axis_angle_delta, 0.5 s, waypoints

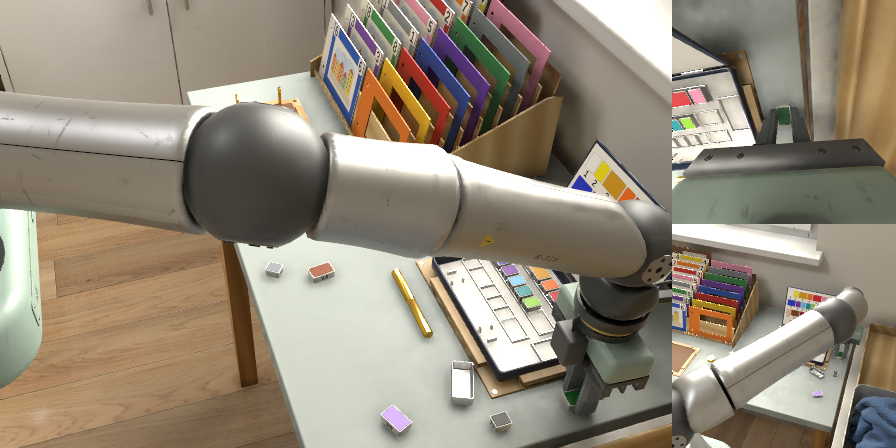R 671 -237 17, 0 0 -100, -7 -100 0, 18. Base. Camera 265 -644 726, 23 71 -67, 95 -30 0

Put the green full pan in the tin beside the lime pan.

position: 0.1 0.7 3.4; rotation: 0.00 -0.01 -1.00 11.4; gripper: 1.6
base: 0.0 0.0 0.0
